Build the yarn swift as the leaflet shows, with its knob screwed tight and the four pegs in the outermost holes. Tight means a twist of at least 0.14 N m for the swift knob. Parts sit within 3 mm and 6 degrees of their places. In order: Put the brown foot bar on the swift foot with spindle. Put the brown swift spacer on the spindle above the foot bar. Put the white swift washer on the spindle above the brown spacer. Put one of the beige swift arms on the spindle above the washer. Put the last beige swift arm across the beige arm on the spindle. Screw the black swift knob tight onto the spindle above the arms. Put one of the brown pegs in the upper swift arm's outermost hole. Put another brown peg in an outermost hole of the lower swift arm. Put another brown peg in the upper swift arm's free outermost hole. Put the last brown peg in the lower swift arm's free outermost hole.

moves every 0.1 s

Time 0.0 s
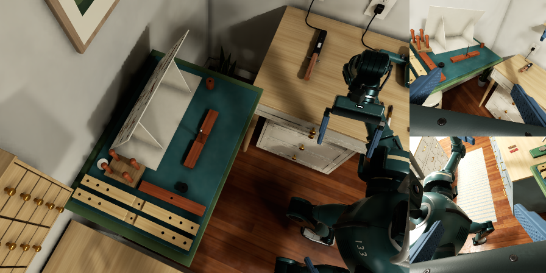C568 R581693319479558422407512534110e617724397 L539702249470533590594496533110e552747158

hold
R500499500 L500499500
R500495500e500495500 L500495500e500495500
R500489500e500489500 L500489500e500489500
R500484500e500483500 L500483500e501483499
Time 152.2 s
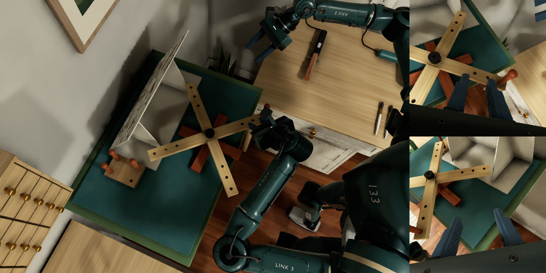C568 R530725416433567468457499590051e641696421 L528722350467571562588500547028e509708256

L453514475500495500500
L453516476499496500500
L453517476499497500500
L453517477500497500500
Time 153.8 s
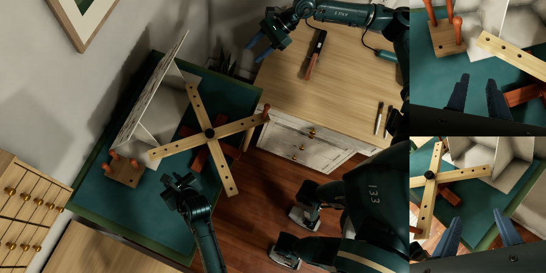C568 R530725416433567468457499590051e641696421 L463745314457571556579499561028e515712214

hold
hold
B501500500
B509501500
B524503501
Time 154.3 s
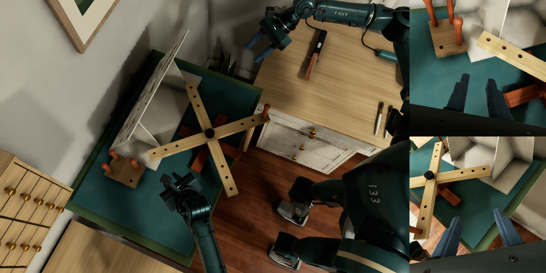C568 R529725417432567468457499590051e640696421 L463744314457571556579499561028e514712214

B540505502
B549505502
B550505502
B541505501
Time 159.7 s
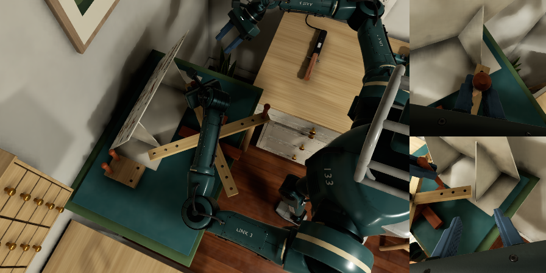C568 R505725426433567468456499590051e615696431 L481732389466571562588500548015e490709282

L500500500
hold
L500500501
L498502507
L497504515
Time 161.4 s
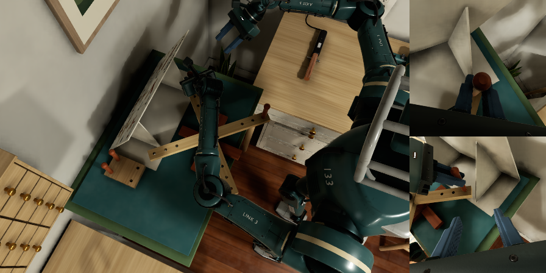C568 R505725426433567468456499590051e615696431 L477740404466571562588500548015e497710295

hold
L500500498
hold
L500500498
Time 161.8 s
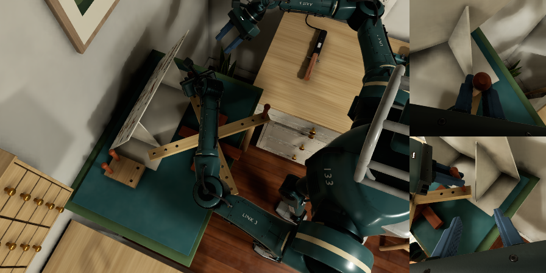C568 R505725426433567468456499590051e615696431 L477740403466570563588500548015e497710294

hold
L501500498
L500501499
L500501500
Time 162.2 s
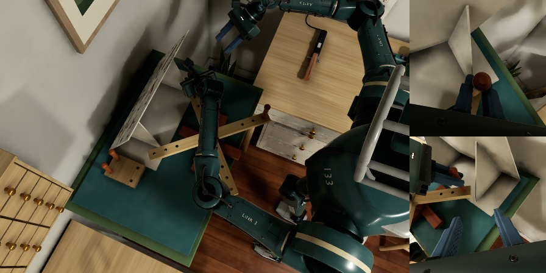C568 R505725426433567468456499590051e615696431 L477740403466570563588500548015e497711294

L500501501
L500501501
hold
hold
hold
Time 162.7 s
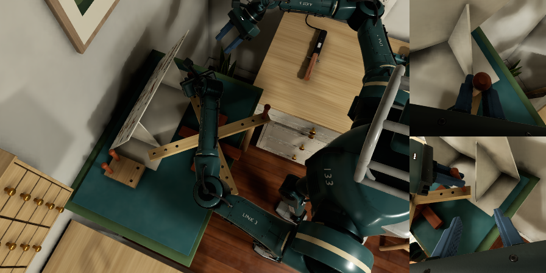C568 R505725426433567468456499590051e615696431 L477741403466571562588500548015e497711295

L500502500
L500504500
L500505500
L500504500499500500517
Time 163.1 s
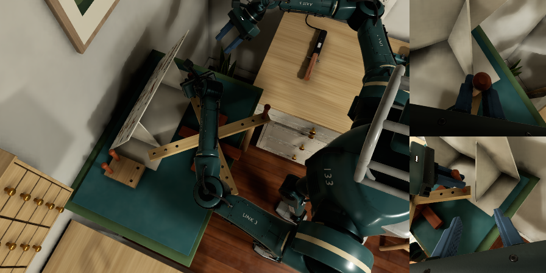C568 R505725426433567468456499590051e615696431 L477742403466571562588500548015e497711294

hold
L500500501500500500500
hold
L501498499
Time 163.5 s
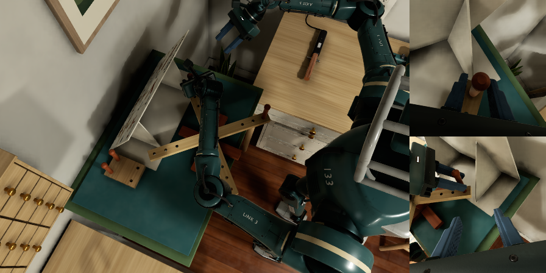C568 R505725426433567468456499590051e615696431 L477743403466571562588500548032e497711295

L503490494
L505479488500500500496
L506468479500499500500
L505464471500498500500
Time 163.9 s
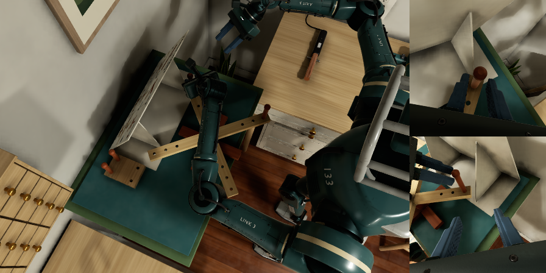C568 R505725426433567467456499590051e615696431 L480733397466571562588500548028e494709291

L495475460500496500500
L485491451500494499500
L478504446500493499500
L477508447500493500500
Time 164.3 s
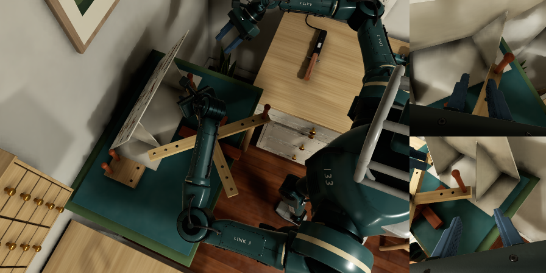C568 R505725426433567467456499590051e615696431 L475729377461571559583500555028e487708274

L476509447500492500500
L476509446500492500500
L476509447499492500500
L476509447499492500500
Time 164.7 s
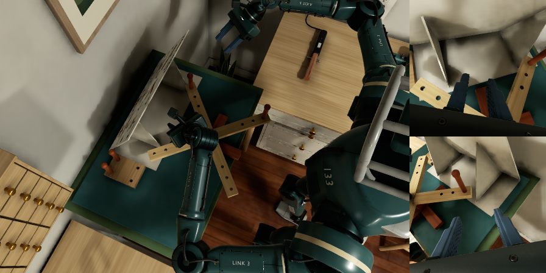C568 R505725426433567467456499590051e615696431 L466733354454571554577500564028e484711254

L475509447499492500500
L475509448500493500500
L472510449500493499500
L467510453499492499500
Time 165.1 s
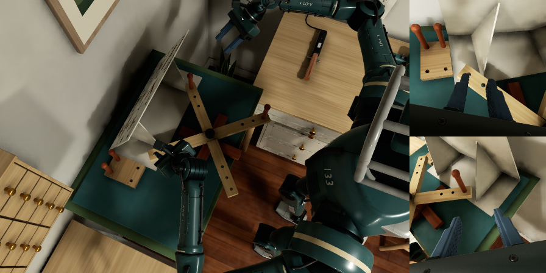C568 R505725426433567467456499590051e615696431 L455737332449571549569499572028e487711233

L460511461499492500500
L454511470499493500500
L449511482500494500500
L446510493500494500500
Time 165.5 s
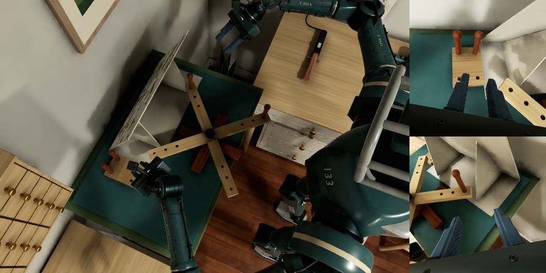C568 R505725426433567468456499590051e615696431 L436741320445571544562499579028e490710225

L449510501500495500500
L455508503499496500500
L467506503
L478504503500499501500
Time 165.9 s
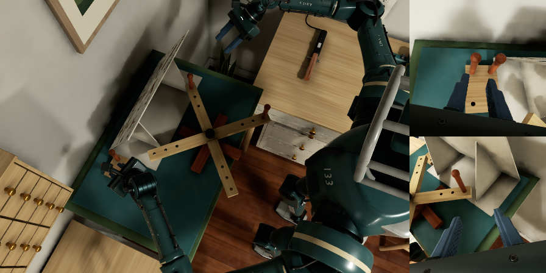C568 R505725426433567468456499590051e615696431 L419744321443571541558500582028e487711233

L488502502
hold
hold
hold
L495507504
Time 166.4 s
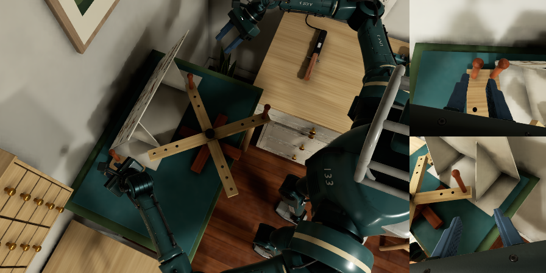C568 R505725426433567468456499590051e615696431 L417744321442571541558500582028e487711234

L489515508500499500500
L485521511
L485521511
L487519510
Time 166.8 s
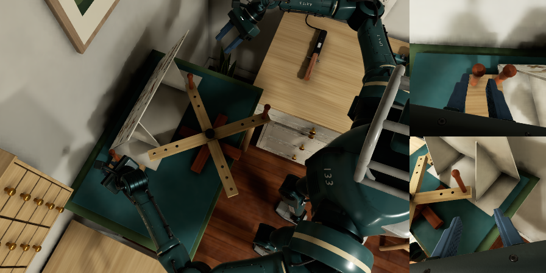C568 R505725426433567468456499590051e615696431 L411751325442571540557500582028e486714241

L490516508
L491513506
L493511505
L496506504
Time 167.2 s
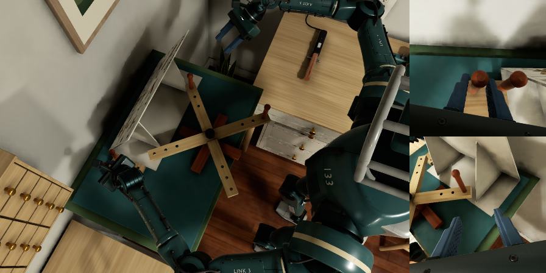C568 R505725426433567468456499590051e615696431 L407757327442571540557500582028e486716247

hold
L500500500
L500500500500500500472
hold
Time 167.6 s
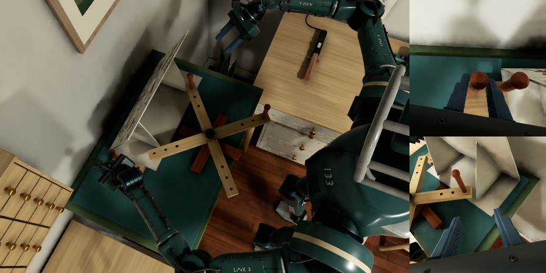C568 R505725426433567468456499590051e615696431 L406758328442571540557500582025e486716248

hold
hold
hold
hold
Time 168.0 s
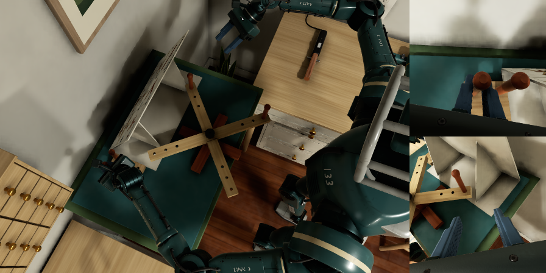C568 R505725426433567468456499590051e615696431 L406758328442571540557500582015e486716248

L500488500
L502476499
L511466494
L523465487
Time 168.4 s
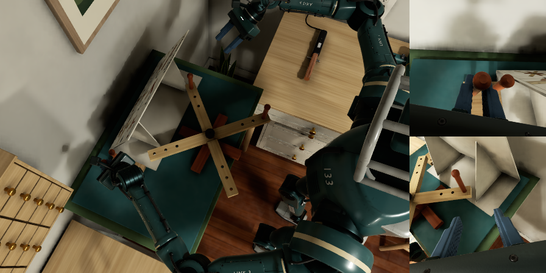C568 R505725426433567467456499590051e615696431 L410747326442571540557500582015e485713245

L535469484
L543476487500500500500
L546480502
L543481519
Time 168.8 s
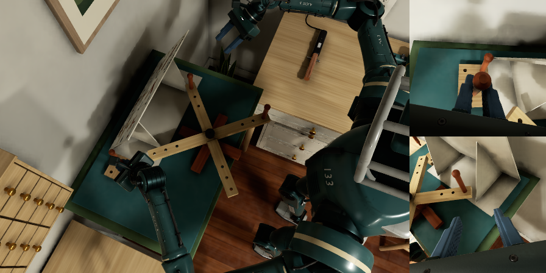C568 R505725426433567468456499590051e615696431 L427737325442570540557500582015e487710233

L537483530
L529487532500500500500
L520490525
L514494518
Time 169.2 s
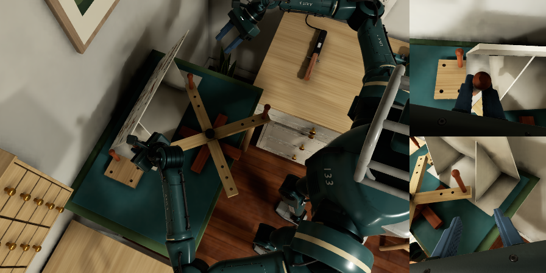C568 R505725426433567468456499590051e615696431 L438732336442571540557500582015e485709242

L507497509
hold
hold
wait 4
L499500499
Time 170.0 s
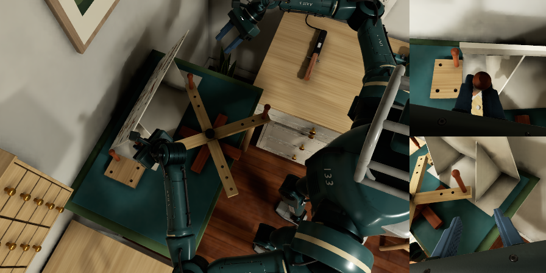C568 R505725426433567468456499590051e615696431 L439732338442571540557500582015e485709244

hold
hold
hold
L507503501
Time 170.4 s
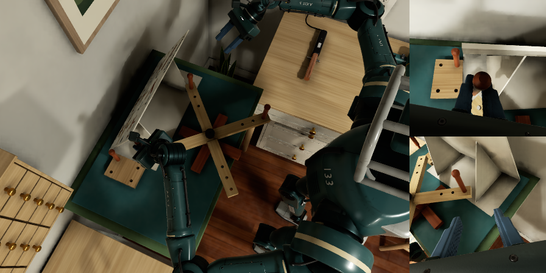C568 R505725426433567468456499590051e615696431 L439732338442571540557500582015e485709244

L514506501
L517508501
L515509500
L510510500
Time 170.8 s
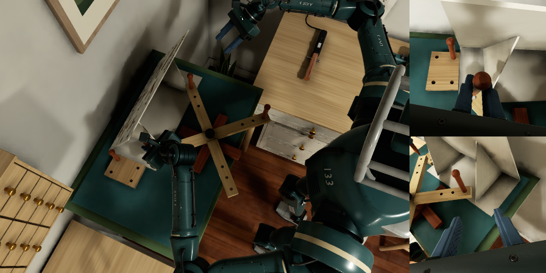C568 R505725426433567468456499590051e615696431 L446736338442571540557500582015e485711243

L505511500
L502509500
L501508500
L500506500
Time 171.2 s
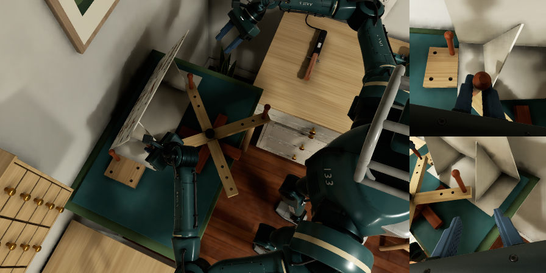C568 R505725426433567468456499590051e615696431 L446739338442571540557500582015e486712243

L500504500
L501501501
hold
L501500501
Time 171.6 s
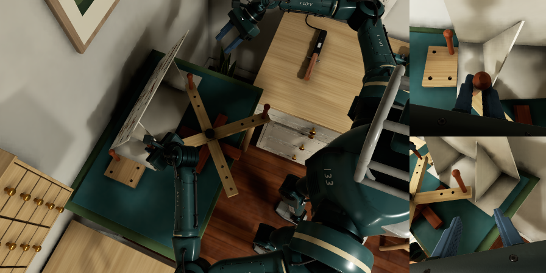C568 R505725426433567468456499590051e615696431 L447740339442571540557500582015e486713243

L501500500
L502500500
hold
L501500501
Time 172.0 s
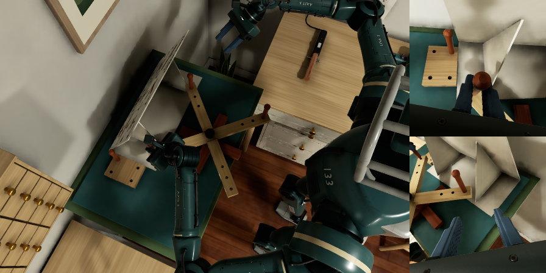C568 R505725426433567468456499590051e615696431 L447740339442571540557501582015e486713243

L502500501
L501500501
L500501500
L499501500501500499500
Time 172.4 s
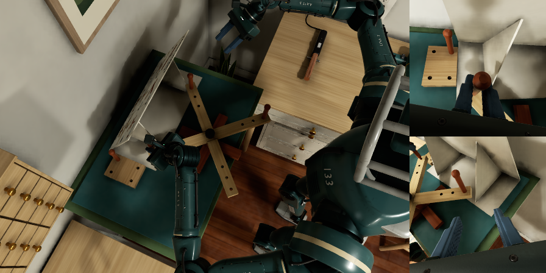C568 R505725426433567468456499590051e615696431 L447740339442571540557501582015e486713243

L499501500
hold
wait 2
L500502499
L500504499499500501500
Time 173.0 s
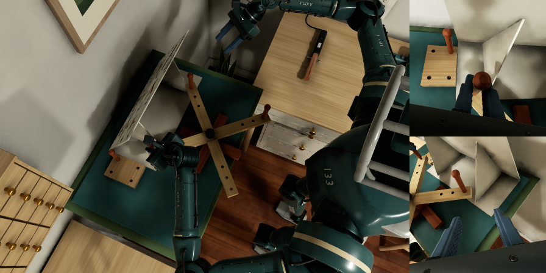C568 R505725426433567468456499590051e615696431 L447740339442571541557500582015e486713243

L500505499
L500505499500500500517
hold
hold
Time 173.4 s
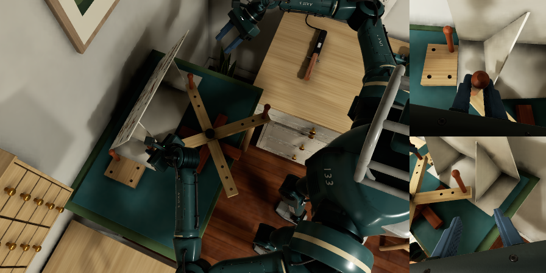C568 R505725426433567468456499590051e615696431 L447742338442571540557500582024e486714242

hold
L500498499
L504491496
L509481493
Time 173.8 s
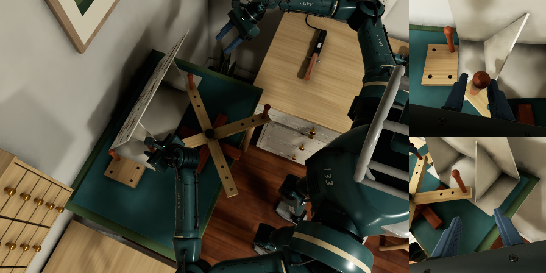C568 R505725426433567468456499590051e615696431 L447741338442571540557500582032e486713242

L514469486
L515464479500500500496
L507477466
L495496456500501500500
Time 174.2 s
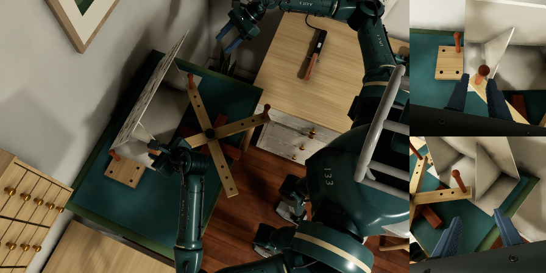C568 R505725426433567467456499590051e615696431 L453729329441570540557501582028e486708234

L484511453500503499500
L476518460500504499500
L468523482499505500500
L462526504499507500500
